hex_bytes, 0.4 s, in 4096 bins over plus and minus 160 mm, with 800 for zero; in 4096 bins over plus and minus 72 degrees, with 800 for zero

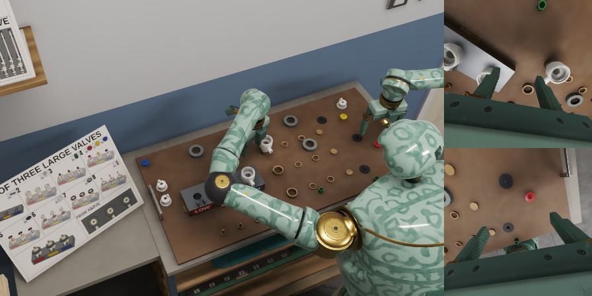R 537 1204 1071, 0 100 1, 97 0 24, 110. L 103 1225 999, 0 100 0, 68 1 73, 63. Base. Camera 1348, 0 78 63, 100 -1 0

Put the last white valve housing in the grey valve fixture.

800800800800800800000826BAB87E8037FD8126D8800800800
